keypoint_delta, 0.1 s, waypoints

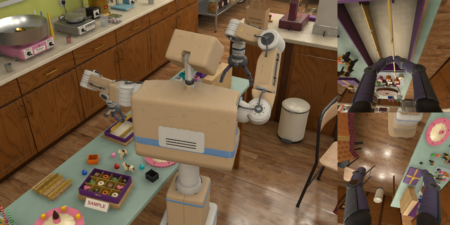R 311 856 1622, 0 100 0, -95 0 30, 126, tips 0 -74 146, 0 74 147. L -322 1224 1852, 21 95 23, -84 6 53, 0, tips 0 7 145, 0 -7 146. Base. Camera 1298, -1 54 84, 100 3 0

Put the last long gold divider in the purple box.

R500500500500501500500500500 L501516500496500502504500498t500491496i500514493 B500500500
